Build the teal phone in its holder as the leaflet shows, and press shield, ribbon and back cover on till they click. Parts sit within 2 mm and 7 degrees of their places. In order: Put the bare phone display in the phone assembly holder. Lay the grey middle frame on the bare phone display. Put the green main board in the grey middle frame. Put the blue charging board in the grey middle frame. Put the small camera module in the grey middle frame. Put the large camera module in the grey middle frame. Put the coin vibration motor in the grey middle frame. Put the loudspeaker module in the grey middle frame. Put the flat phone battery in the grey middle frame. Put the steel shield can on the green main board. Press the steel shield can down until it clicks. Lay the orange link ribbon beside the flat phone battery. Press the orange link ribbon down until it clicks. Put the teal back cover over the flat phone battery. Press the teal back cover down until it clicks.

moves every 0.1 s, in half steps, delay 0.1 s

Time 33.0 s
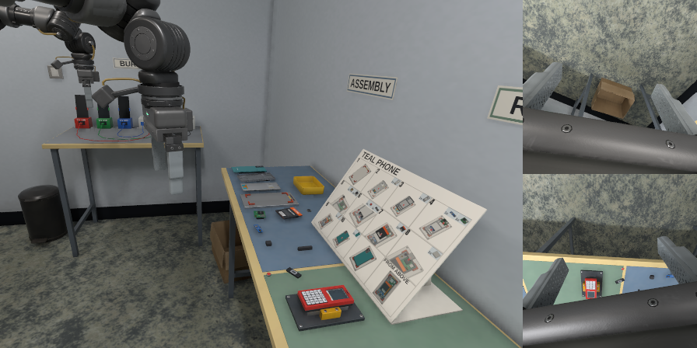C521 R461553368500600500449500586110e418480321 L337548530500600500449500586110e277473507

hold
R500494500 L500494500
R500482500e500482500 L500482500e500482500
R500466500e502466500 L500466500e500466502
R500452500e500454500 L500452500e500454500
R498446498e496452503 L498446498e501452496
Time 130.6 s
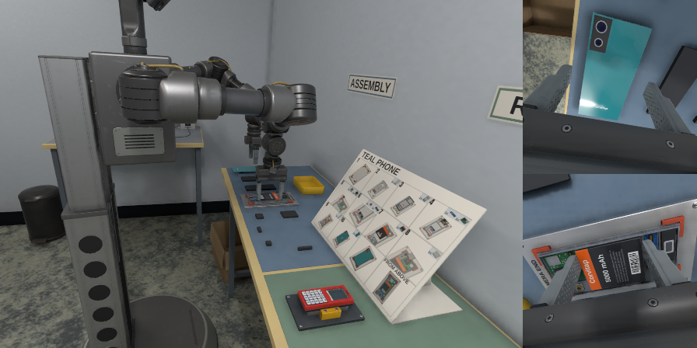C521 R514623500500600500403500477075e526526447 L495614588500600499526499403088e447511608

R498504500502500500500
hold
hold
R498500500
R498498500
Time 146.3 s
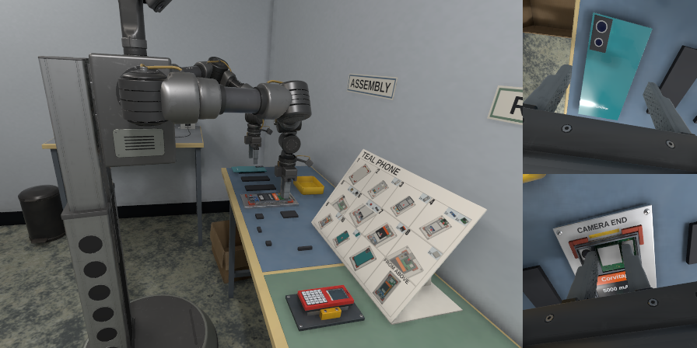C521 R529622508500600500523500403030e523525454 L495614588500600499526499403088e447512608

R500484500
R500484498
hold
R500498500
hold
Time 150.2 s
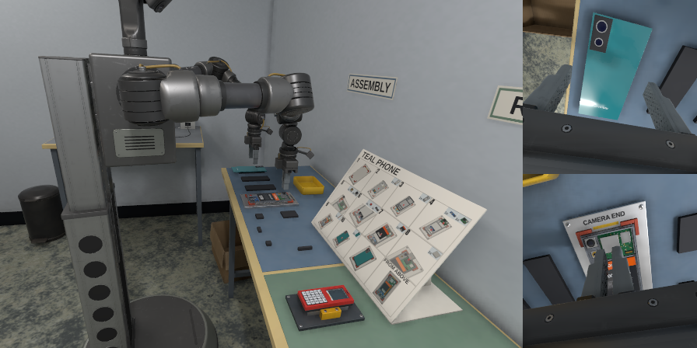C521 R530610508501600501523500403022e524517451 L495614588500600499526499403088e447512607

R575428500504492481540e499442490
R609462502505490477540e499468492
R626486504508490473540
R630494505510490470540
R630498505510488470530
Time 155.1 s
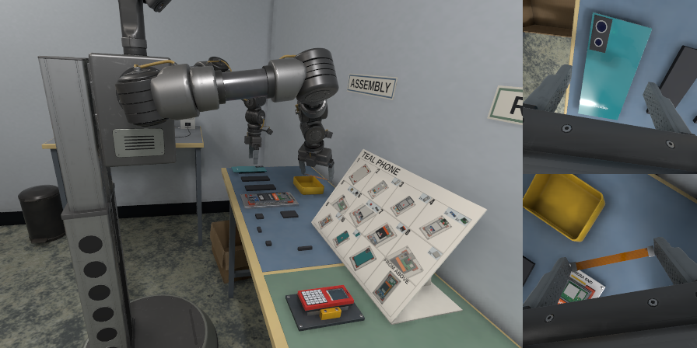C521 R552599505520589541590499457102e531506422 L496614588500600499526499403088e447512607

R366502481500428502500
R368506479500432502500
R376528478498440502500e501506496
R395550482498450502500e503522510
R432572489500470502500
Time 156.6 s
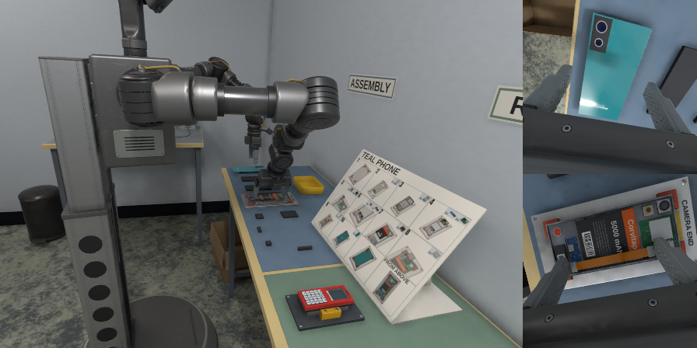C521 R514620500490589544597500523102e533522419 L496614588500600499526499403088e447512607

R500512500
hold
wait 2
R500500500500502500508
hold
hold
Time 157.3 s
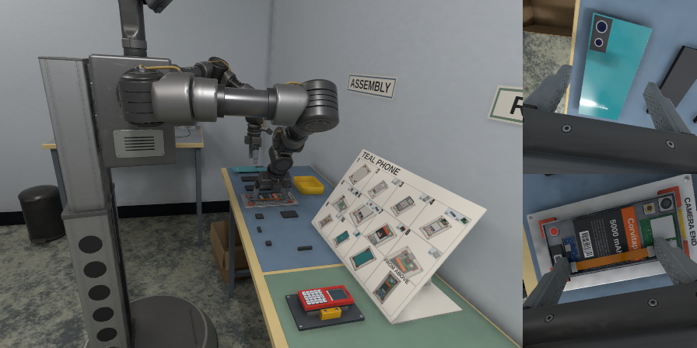C521 R514621500490589544597500523106e533523419 L495614588500600499526499403088e447512607

hold
R500494500
R500484500
R500482500
hold
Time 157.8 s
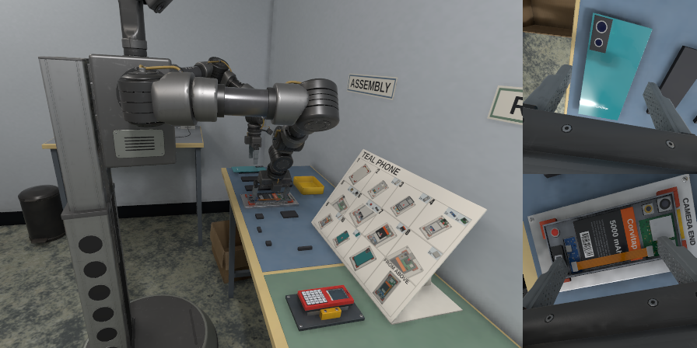C521 R514620500490589544597500522110e533522419 L496614588500600499526499403088e447512607

hold
hold
R506502501488494498460
R511504505475488495460
R513502506469486494460
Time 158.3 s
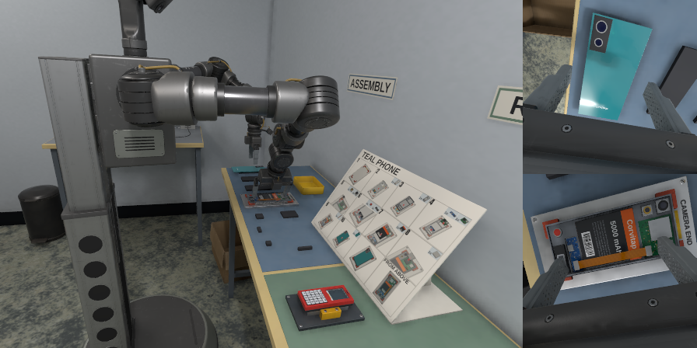C521 R515619500490591539597500525106e532519425 L496614588500600500526500403088e447512607

R513502504467488492468
R512502500466488490500
R514502500468488490500
R514502500468488490500
R517502504470488490500
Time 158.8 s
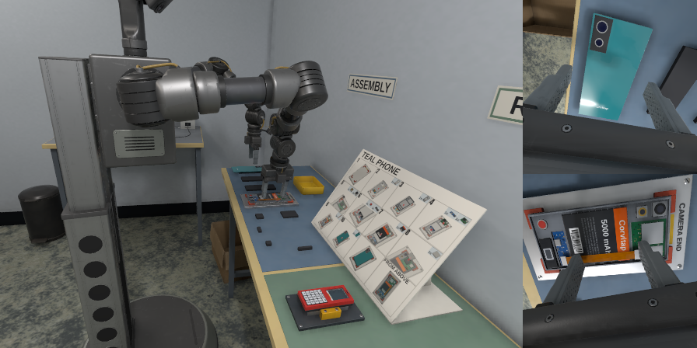C521 R518620500494599511593502536067e526513446 L496614588500600499526500403088e447512607

R517506510481492492500e475508556
R518510514492496497500e486520532
R513510508e496518513
R506508501500500500500e499512504
R500506500e502508498
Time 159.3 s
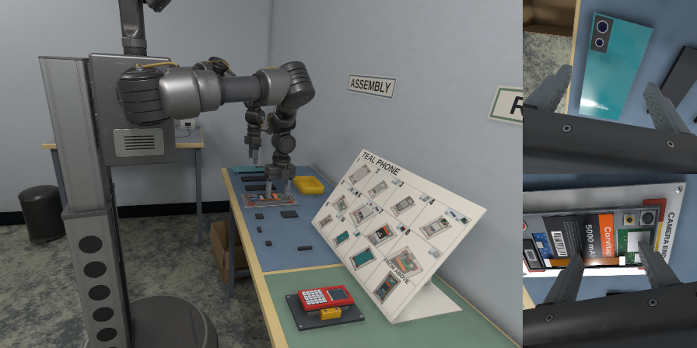C521 R522622503497600499592503540067e522515453 L496614588500600499526499403088e447511607

R498508500
R500508502
R500514500
R500518500
R500524500
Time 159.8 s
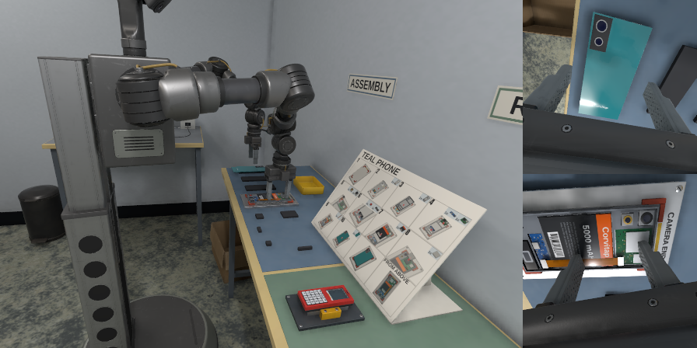C521 R522623503498600499592502540067e522516453 L495614588500600499526499403088e447512607

R500530500
R500534500
hold
R500536500
hold
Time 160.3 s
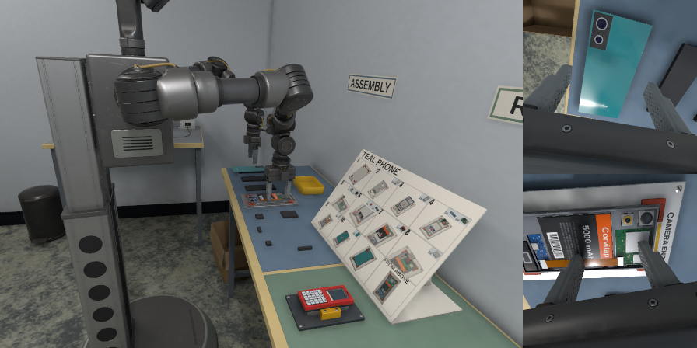C521 R522623503499600500592501540066e522516454 L495614588500600500526500403088e447512607

hold
R498506500
R498482500
R500478500
hold
R496492499
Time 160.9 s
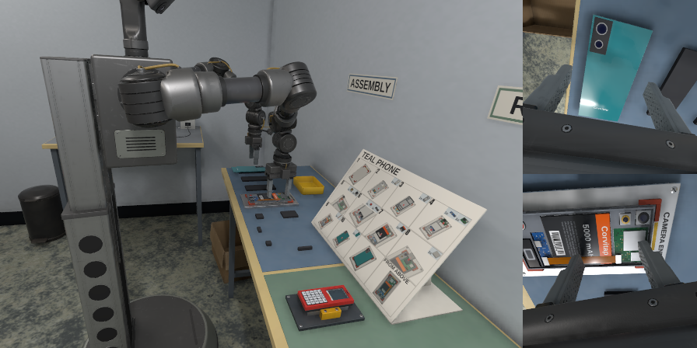C521 R522620503497600499592503540067e523514453 L496614588500600499526499403088e447512607

hold
hold
R506484485
R512466466
R522462435500496500500
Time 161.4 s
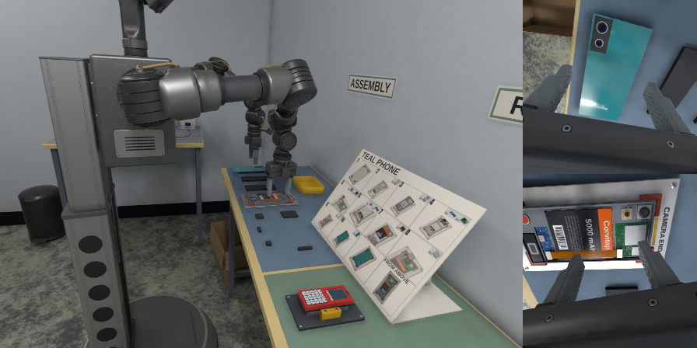C521 R523616500497600499592503540067e524511449 L496614589500600499526499403088e447512607

R528470406500490500500
R534478389500484500500
R537482382500480500500e528480389
R537482380500476500500e523486382
R537480382500476500500e516494379
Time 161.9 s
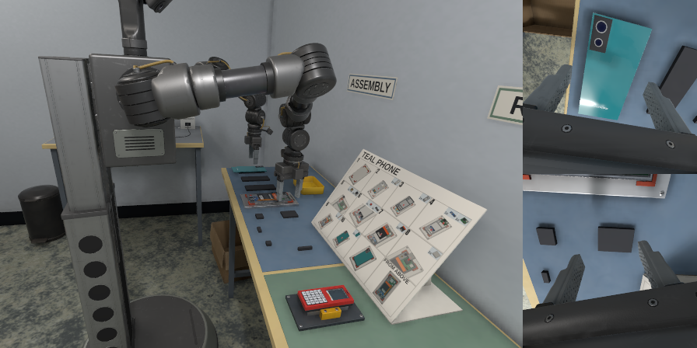C521 R532610473498600499585502553067e531504423 L496614588500600499526499403088e447512607

R535482382498478500500e509498382
R535482384498480500500e501500385
R533484395498484500500e496506394
R528486410
R521490431500496500500
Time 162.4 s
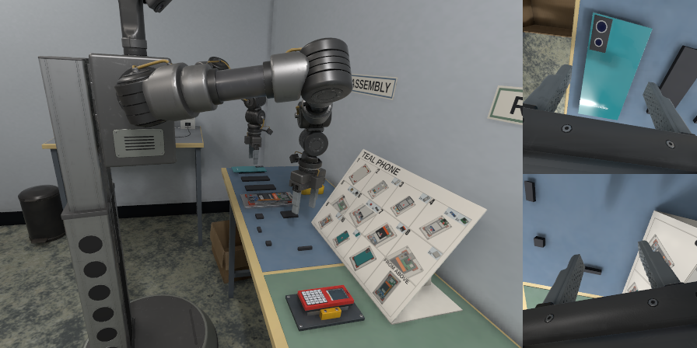C521 R540606445498600499576502565067e531504395 L496614588500600499526499403088e447512607

R516492450
R508496473
hold
hold
hold
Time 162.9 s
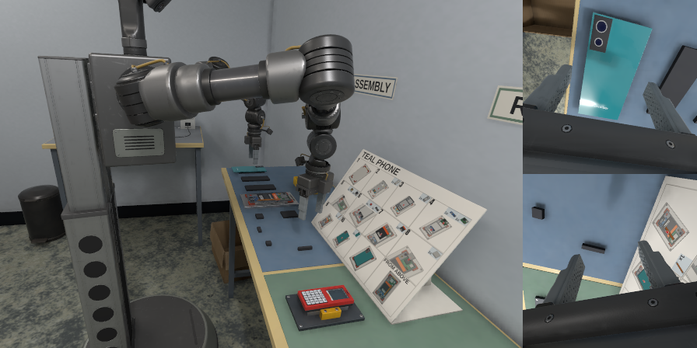C521 R542605438498600499575502566067e529504389 L496614588500600499526499403088e447512607

hold
L502524498
L504550497
L504558499
L504544499
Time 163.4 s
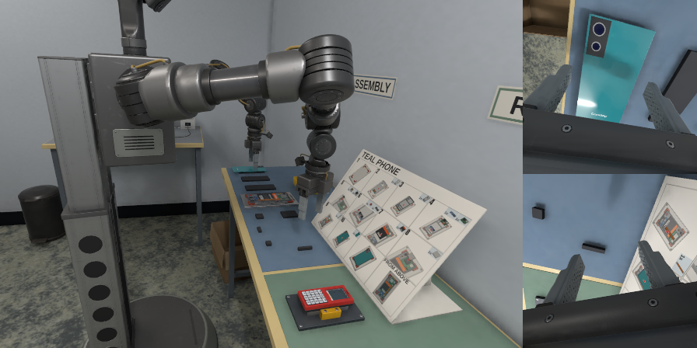C521 R542605438498600499575502566067e529504389 L496622588500600499526500403088e449517606

L502524498
hold
hold
hold
hold
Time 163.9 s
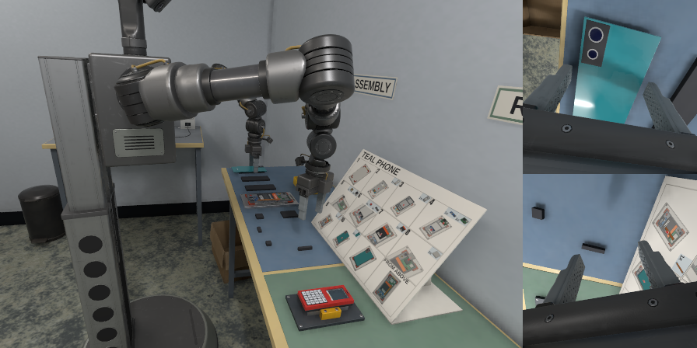C521 R542605438498600499575502566067e529504389 L496625588500600499526500403088e450519606

L500500500500500500482
hold
hold
hold
hold
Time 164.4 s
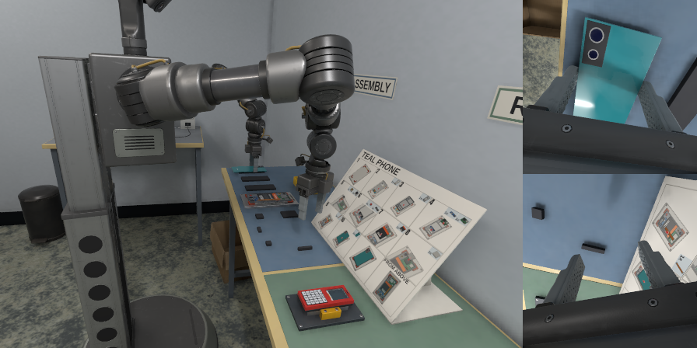C521 R542605438498600499575502566067e529504389 L496625588500600499526499403074e450519606

hold
L500500500500500500495
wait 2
L500478498
L503458490
L511448460
L520456425500502500500
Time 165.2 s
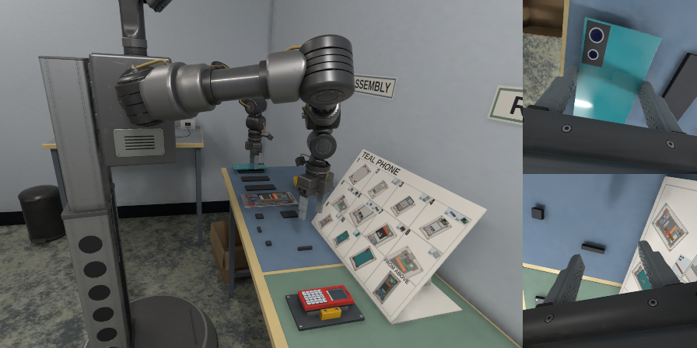C521 R542605438498600498575502566067e529504389 L497618585500600499526499404074e450515606

L529474399
L533490385
L534500378e568502433
L535500380500502500500
L534500378
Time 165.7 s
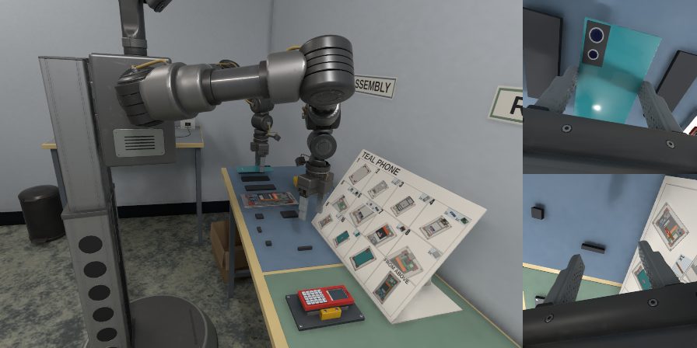C521 R542605438498600499575502566067e529504389 L505615556500600500525500403074e465514591

L534500378
L534500378500502498500
L534498378
L533498383e547502401
L533500385
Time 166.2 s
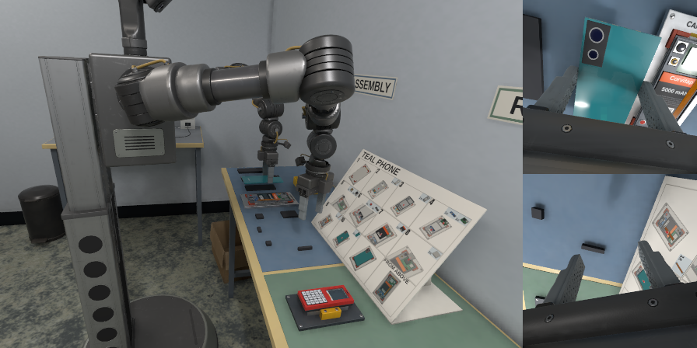C521 R542605438498600499575502566067e529504389 L514615525500600500524500403074e480517567

L529504395500502500500
L523512412
L517522443
L510530470
L503522490
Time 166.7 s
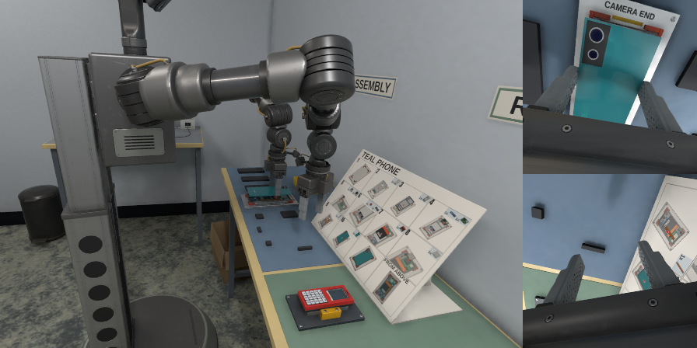C521 R542605438498600499575502566067e529504389 L520619506500600500523500403074e485521548

hold
L500500500
hold
hold
L500512500500498500500
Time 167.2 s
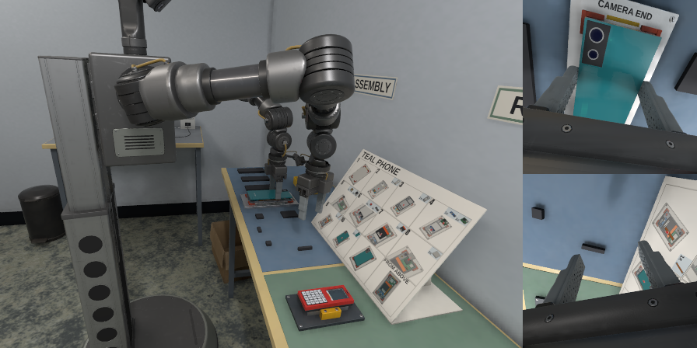C521 R542605438498600499575502566067e529504389 L520620506500600500523500403074e486522548

L500520500
L498516500500498500500
L500508500
R500500500
hold
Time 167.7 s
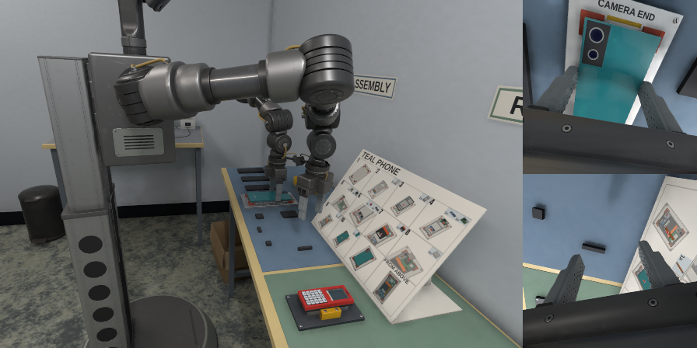C521 R542605438498600499575502566067e529504389 L520622506500600500524500403074e486524547

hold
L500504500
L500500500
L500502500
L500506500
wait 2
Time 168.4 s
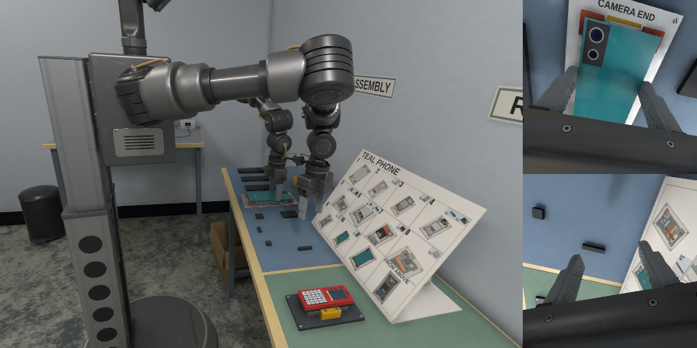C521 R542605438498600499575502566067e529503389 L520622506500600500524500403074e486524547

L500508500
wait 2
L500504502
L500500502
L500502502
L500506500
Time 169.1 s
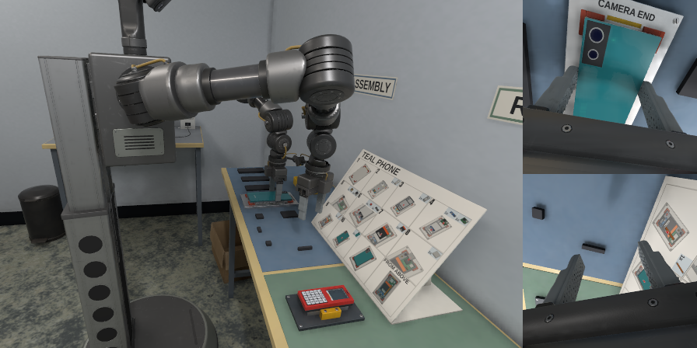C521 R542605438498600499575502566067e529504389 L520622506500600500524500403074e486524548

hold
L500508500
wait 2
L498504500
L498500500
L500502500
